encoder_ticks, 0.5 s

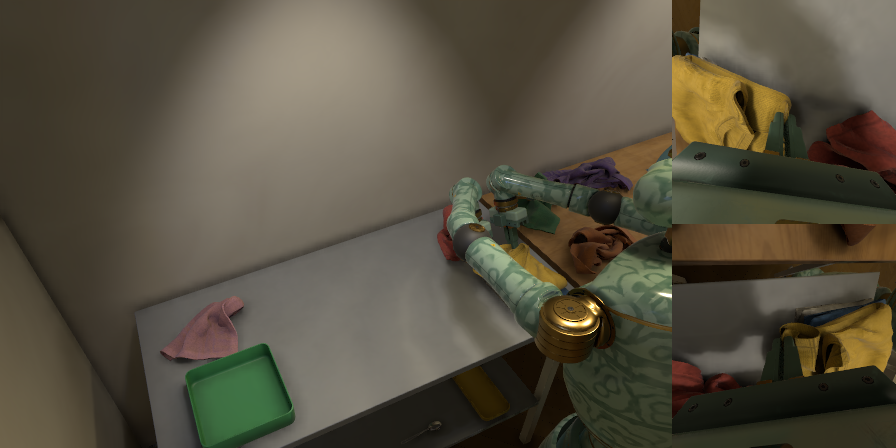R joints 86 -3 -69 33 133 -142 -6, 559 -63 50, -44 -1 -90, -89 -13 44, 4. L joints 97 3 -104 42 155 -120 -4, 552 70 54, -45 -2 -89, 89 13 -45, 4. Torso joints 240. Base. Camera -316 860 1152, 71 -28 -64, -41 -91 -6
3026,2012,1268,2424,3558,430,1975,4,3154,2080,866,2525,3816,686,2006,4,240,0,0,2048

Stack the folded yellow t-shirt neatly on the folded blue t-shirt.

3019,2038,1257,2482,3622,395,2041,6,3127,2102,946,2569,3786,630,2080,0,241,0,0,2048
